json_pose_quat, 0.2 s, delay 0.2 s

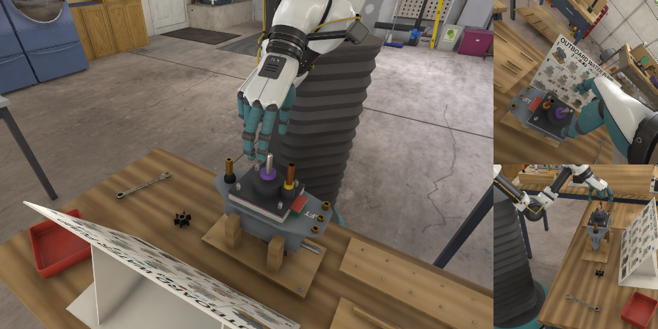R 504 -332 305, 0 0 -100, 72 -69 0, 86, tips 15 -3 125, 24 97 126, 6 98 125, -10 40 66, -22 39 59. Base. Camera 890 -466 562, -77 18 -61, 22 98 1
{"arm": {"position": [0.504, -0.332, 0.305], "rotation": [0.002, 0.920, 0.393, 0.001], "gripper": 0.086, "thumb": [0.015, -0.003, 0.125], "index": [0.024, 0.097, 0.126], "middle": [0.006, 0.098, 0.125], "ring": [-0.010, 0.040, 0.066], "little": [-0.022, 0.039, 0.059]}, "base": [0.000, 0.000, 0.000]}

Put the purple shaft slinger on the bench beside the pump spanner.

{"arm": {"position": [0.502, -0.333, 0.292], "rotation": [0.001, 0.906, 0.423, 0.001], "gripper": 0.051, "thumb": [0.015, 0.015, 0.125], "index": [0.024, 0.079, 0.126], "middle": [0.006, 0.079, 0.125], "little": [-0.021, 0.039, 0.059]}}
